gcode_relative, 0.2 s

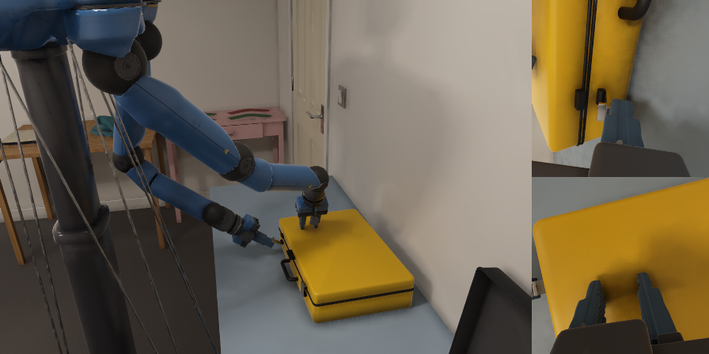R 536 151 117, 0 40 -92, 100 -1 0, 35. L 403 167 52, 81 0 -59, -59 0 -81, 0. Base. Camera 225 -1051 831, 13 91 -40, 99 -16 -4

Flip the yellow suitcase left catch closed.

T1 G91 G1 X0.0 Y0.0 Z0.0 A0.0 B0.0 C0.0 S34.7
T2 G91 G1 X1.3 Y-0.2 Z4.4 A0.0 B0.0 C0.0 S0.1
